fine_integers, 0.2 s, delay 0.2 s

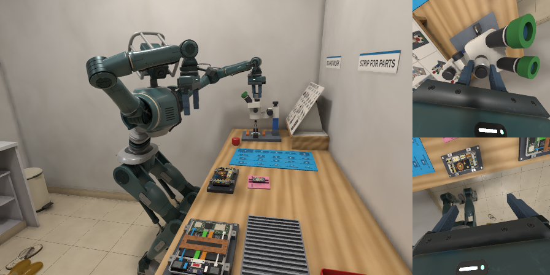R 337 -343 332, 0 0 -100, 0 -100 0, 110. L 552 396 282, 4 0 -100, -78 62 -3, 35. Base. Camera 600 -1190 484, -23 93 -29, 97 23 -5
33667,-34300,33207,-31415,-2,4,11000,55206,39560,28210,-13496,27938,-222,3497,0,0,0

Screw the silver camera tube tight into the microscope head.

33651,-34294,33227,-31414,-4,1,11000,55167,39543,28102,-421,31074,153,2508,0,-26,-1
